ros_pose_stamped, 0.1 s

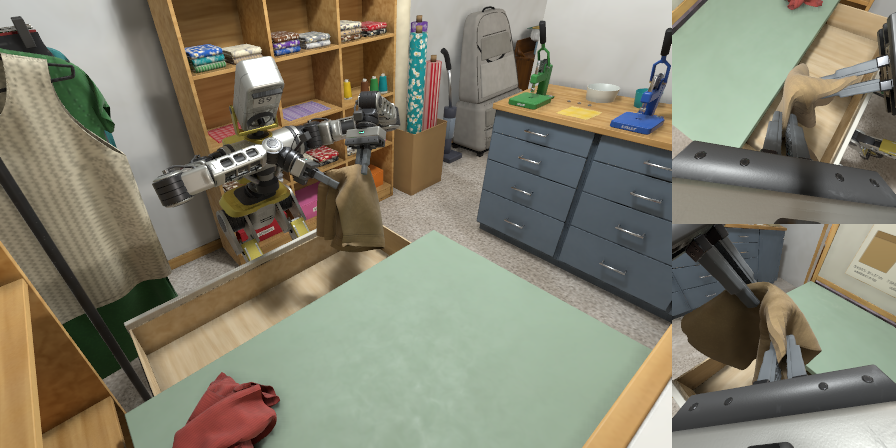R 468 22 1002, 76 50 -42, 65 -65 41, 9. L 489 105 1023, 41 -52 -75, -90 -37 -23, 8. Base. Camera 1253 -518 1523, -68 46 -57, 60 80 -7
right_pose: {position: {x: 0.4676, y: 0.0220, z: 1.0020}, orientation: {x: -0.729, y: -0.420, z: -0.540, w: 0.031}}
right_gripper: {position: 0.0087}
left_pose: {position: {x: 0.4887, y: 0.1053, z: 1.0232}, orientation: {x: 0.754, y: -0.553, z: 0.341, w: 0.097}}
left_gripper: {position: 0.0075}
base: {forward: 0.0000, left: 0.0000, turn_left: 0.000}

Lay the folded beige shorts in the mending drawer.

right_pose: {position: {x: 0.4658, y: 0.0197, z: 1.0060}, orientation: {x: -0.740, y: -0.460, z: -0.491, w: 0.016}}
right_gripper: {position: 0.0077}
left_pose: {position: {x: 0.4860, y: 0.1022, z: 1.0169}, orientation: {x: 0.739, y: -0.562, z: 0.352, w: 0.120}}
left_gripper: {position: 0.0047}
